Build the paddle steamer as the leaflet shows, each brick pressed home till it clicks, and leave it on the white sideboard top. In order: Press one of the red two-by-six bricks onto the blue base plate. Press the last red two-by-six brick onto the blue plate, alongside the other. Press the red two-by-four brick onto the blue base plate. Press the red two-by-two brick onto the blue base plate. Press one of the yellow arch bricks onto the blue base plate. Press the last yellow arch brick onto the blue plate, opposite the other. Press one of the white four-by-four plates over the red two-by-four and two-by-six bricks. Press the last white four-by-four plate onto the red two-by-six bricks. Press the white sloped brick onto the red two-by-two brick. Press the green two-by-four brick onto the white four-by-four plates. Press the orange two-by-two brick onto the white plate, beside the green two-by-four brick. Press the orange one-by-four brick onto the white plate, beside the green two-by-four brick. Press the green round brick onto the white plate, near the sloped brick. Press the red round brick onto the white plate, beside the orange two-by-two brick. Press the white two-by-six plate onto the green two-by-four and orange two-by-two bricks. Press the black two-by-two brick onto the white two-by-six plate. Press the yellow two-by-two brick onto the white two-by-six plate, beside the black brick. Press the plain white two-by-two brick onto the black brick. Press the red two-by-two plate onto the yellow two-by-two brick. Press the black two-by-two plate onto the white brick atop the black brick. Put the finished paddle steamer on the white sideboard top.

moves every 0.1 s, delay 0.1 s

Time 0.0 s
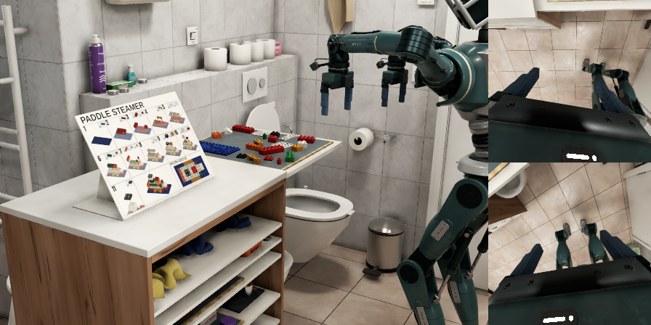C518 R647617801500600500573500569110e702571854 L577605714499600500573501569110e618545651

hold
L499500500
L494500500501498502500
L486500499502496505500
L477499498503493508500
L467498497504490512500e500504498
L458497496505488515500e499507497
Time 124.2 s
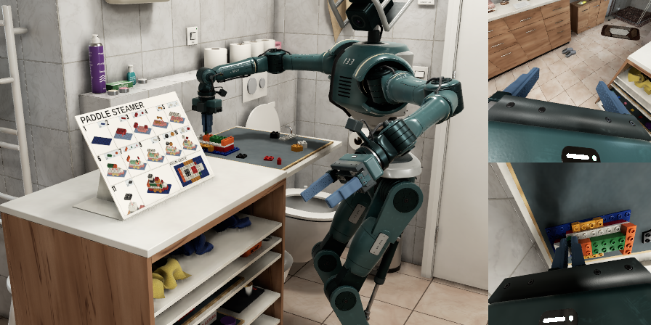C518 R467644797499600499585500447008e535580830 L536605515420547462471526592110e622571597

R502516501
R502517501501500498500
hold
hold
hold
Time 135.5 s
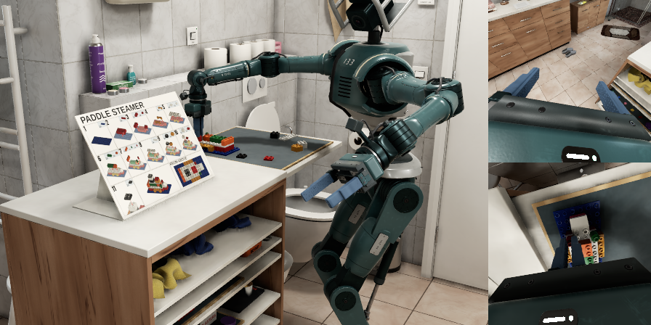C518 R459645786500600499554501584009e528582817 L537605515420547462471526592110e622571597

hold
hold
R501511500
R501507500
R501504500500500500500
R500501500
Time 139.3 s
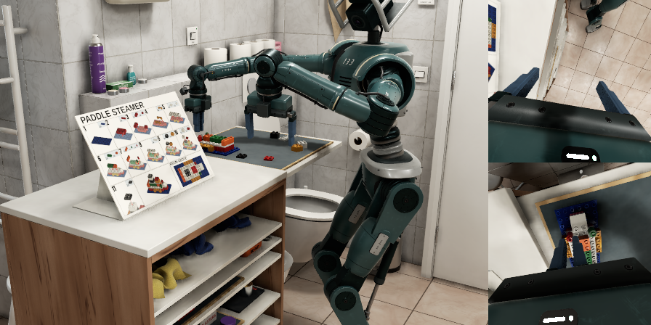C518 R460640786500600499554501584013e528579818 L519607633506599514583503444110e579582600

L490519548491527505500e474493510
L492527536493523505500e482499508
L494531523495518504500
L497526511497511503500
L499518504499506502500
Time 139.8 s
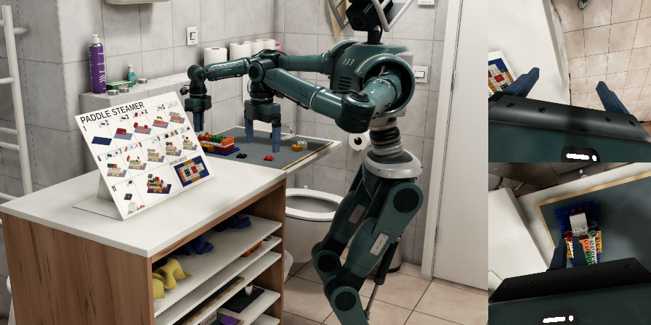C518 R460640786500600499554501584013e528579818 L515619650501600500556499417110e570583604

L500509500500503501500
hold
hold
L500500500
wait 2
B500500497
B499497489
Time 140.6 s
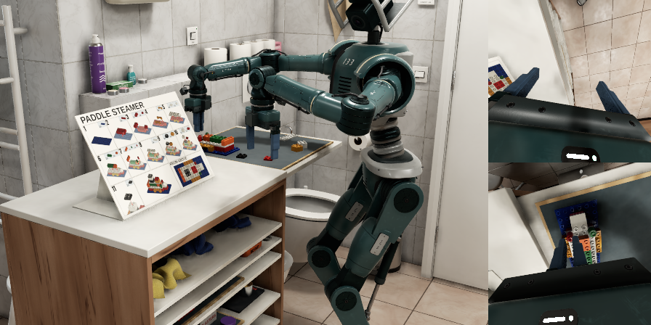C518 R460640786500600499554501584013e529579819 L515622650500600500554500416110e570583604

B498494476
B496490463
B495487451
B494485441
B494483433
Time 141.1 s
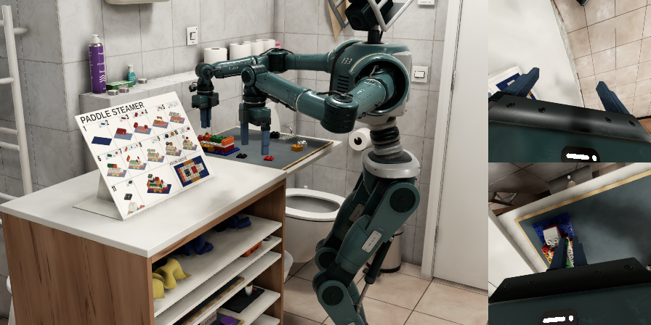C518 R469640809499600499564501577013e544579835 L507622667500600500543500410110e555584617

B493482427
B492480422
B492480420
B492480420
B492481424
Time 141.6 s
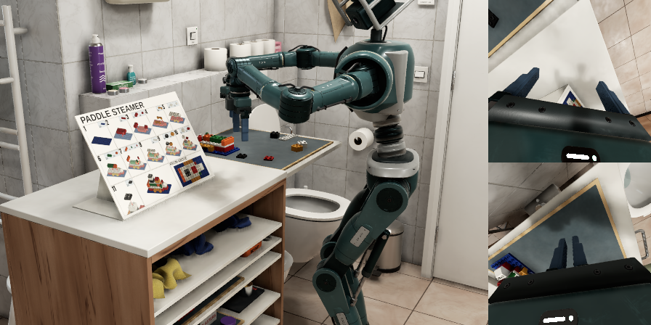C518 R500640856499600499582501557013e580579861 L498621709500600500517500401110e529584648

B493481428
B494483435
B495486443
B495489454
B497491466
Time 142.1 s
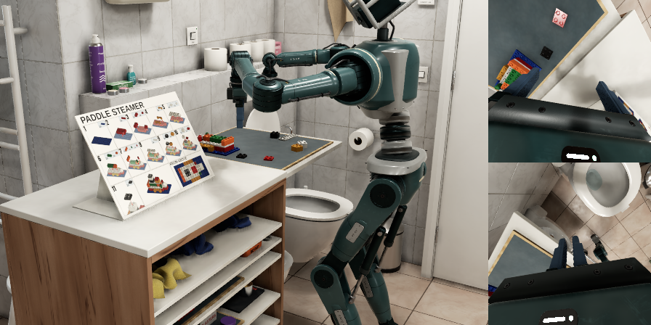C518 R536640888499600499593502536013e613579874 L500621746500600500493500400110e516584677

B498494478
hold
hold
hold
hold
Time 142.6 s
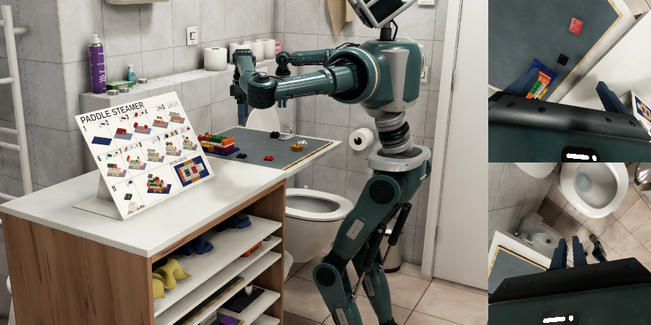C518 R545640894499600499595501531013e619579875 L501621754500600500488500401110e515583682

hold
R500493500 L504496506500503500460
R500484499 L509493513500507500460
R503471500500501500500 L519492527500515500460
R508462500500502499500 L527494538500522500460e488497534
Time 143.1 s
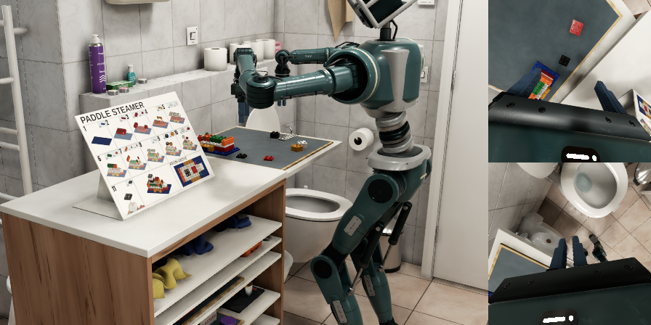C518 R545635894499600499595501531013e620577876 L504620757500600500481500402094e513584688

R518460499500502499500 L532497545500528500460e488493542
R529468497500502499500 L532499546500531500460e489492545
R534484497500502500500 L533500546500533500460e492489547
R533499497500502500500 L532500545500534500466e495490547
R522504498 L531498545501535500500
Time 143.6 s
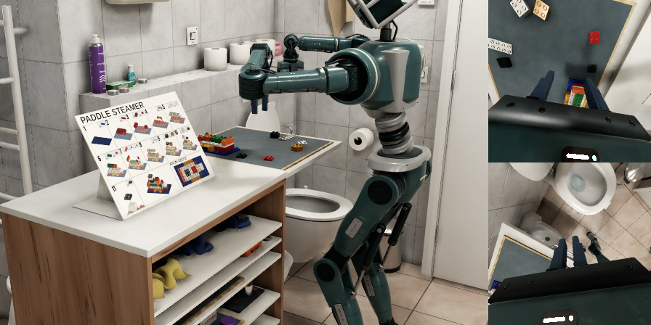C518 R558621893499600500596501527013e634571881 L520618781500600499433499425049e508579712

R513508499 L531501543501536500500
R504505500 L530499544501537500500
L531501544500537500500
R500501500 L531504544500536500500
L530510542501536500500
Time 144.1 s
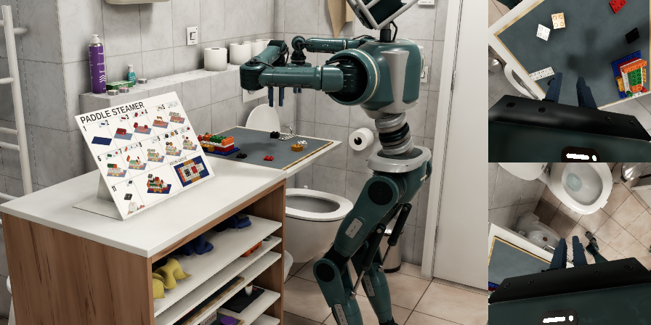C518 R563623892499600500596501526013e638572882 L536619804500600499402499482029e512578738

L527521538501535499500
L523533533500534499500
L517544526500532500500
L512550517501530500500
L507549509501525500500
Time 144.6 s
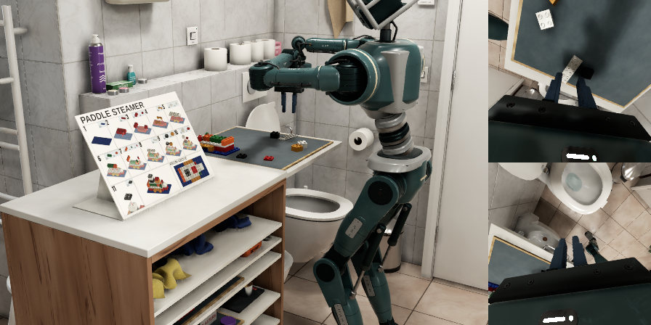C518 R563623892500600500596500526013e638573882 L548634821500600499409500542029e520586754

L503542504501519500500
L500530502501512500500
L500518501501506500500
L500508500
L500503499
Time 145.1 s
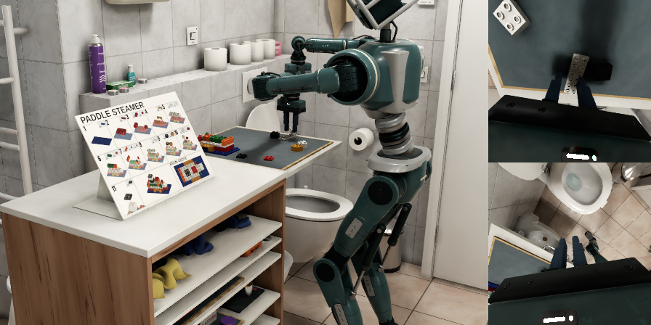C518 R563623892500600500596500526013e638573882 L550651823500600500423500564029e521593754

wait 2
L500500500
hold
L500501501
L498504504
L497507507
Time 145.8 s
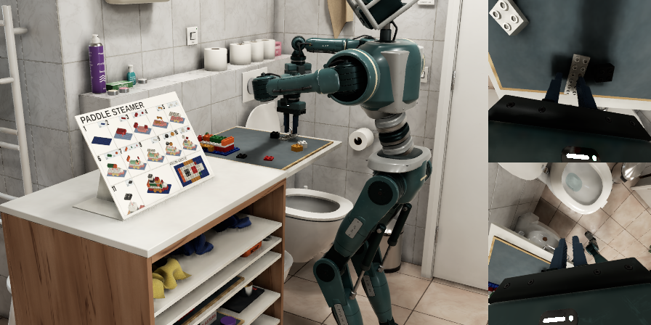C518 R563623892500600500596500526013e638573882 L549652824500600500423500563029e521593754

L496508509
L496507508
L497505505
L499504502
L501504500
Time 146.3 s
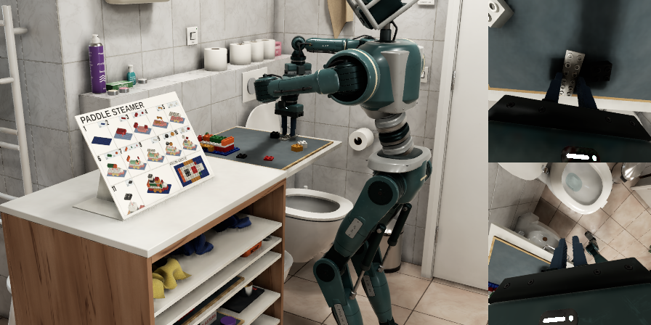C518 R563623892500600500596500526013e638573882 L548655827500600500423500563029e523594756

L500505500
L500504500
hold
L500501500500500500471
hold
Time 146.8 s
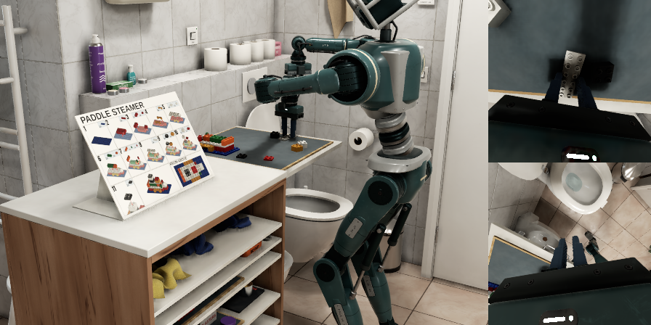C518 R563623892499600500596501526013e638573882 L548656827500600500423500563025e523595756

hold
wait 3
L500493500500501500500
L499482499500503500500
L493466496500508500500
L484457490500515500500
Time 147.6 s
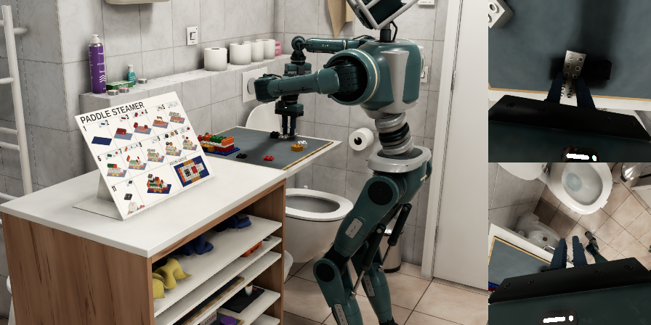C518 R563623892500600500596500526013e638573882 L548651826500600500425500566025e522591756

L470460482499521500500
L459472475499524500500
L452485471499526499500
L450494470500528500500
L450499469500529500500
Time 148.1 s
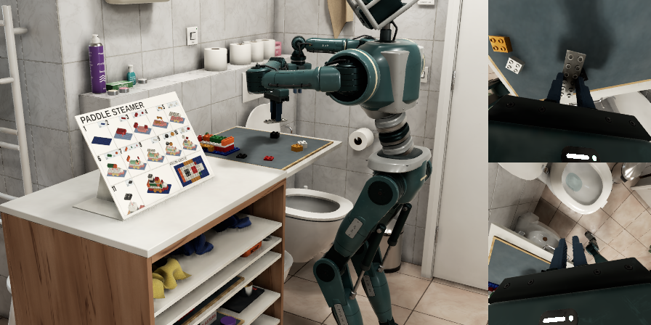C518 R563623892499600500596501526013e638573882 L529636815500600500457500590025e513583740

L450500469500530500500
L450500469499530500500
L449500470499531500500
L449500469500530500500
L449500469500528500500
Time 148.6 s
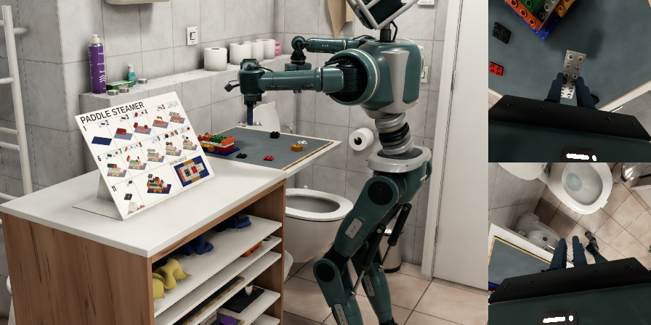C518 R563623892499600500596501526013e638573882 L503636799501600500509500600025e509582723

L449501469500527501500
L450502470500525501500
L456505473500520501500
L464507478500515500500
L479510488500509500500
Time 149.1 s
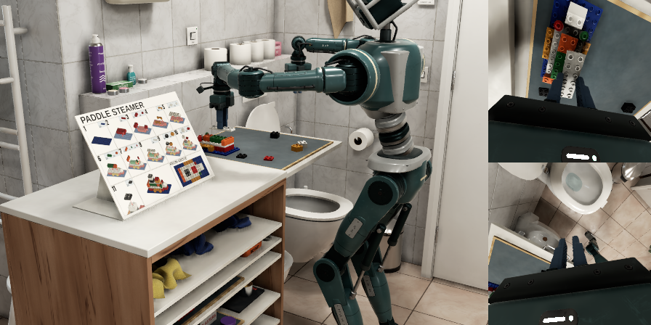C518 R563623892499600500596501526013e638573882 L478637784500600500549500587025e508582715

L491511495
L499508499499501501500
hold
L501501501
hold
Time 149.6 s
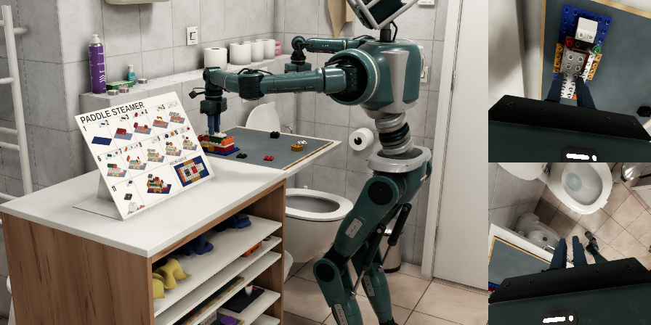C518 R563623892500600500596500526013e638573882 L474641781500600499554500584025e508584715

hold
hold
L501500503
L503501506501499500500
L503501506
L503502505
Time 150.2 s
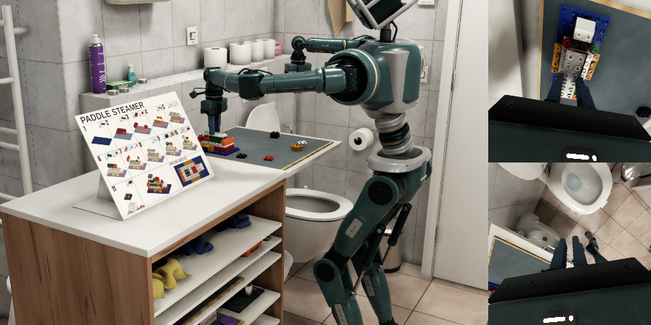C518 R563623892500600500596500526013e638573882 L475641783500600500554500584025e508584716

L501502503500500499500
hold
L500502500
L501503499
L501507499
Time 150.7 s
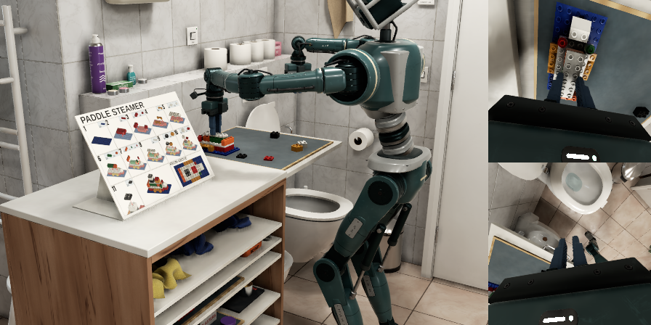C518 R563623892500600500596500526013e638573882 L475642784501600500553499584025e508584717

L501512499
L501517498499500499500
L501522498
R498502500500500499500 L501527497
L501531497
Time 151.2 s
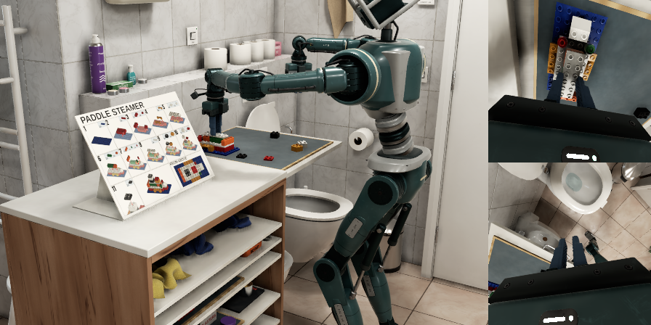C518 R563623892499600500596501526013e638572882 L475642784500600501554500584025e509585717

L501532496498500497500
hold
hold
hold
L501516498499500499500
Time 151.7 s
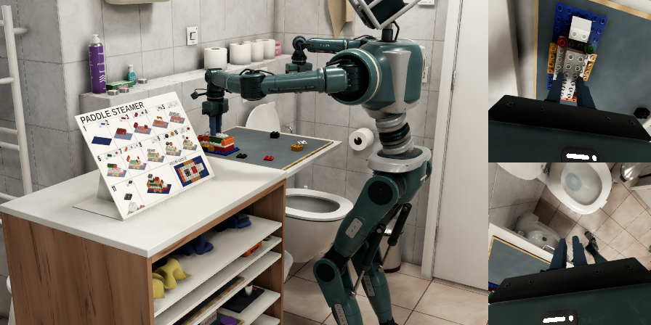C518 R564623892500600500596500526013e637573881 L475642784500600500554500584025e509585718

L500502500500500500500
R497500501 L500499500
L500498499500500499500
L500498499
hold
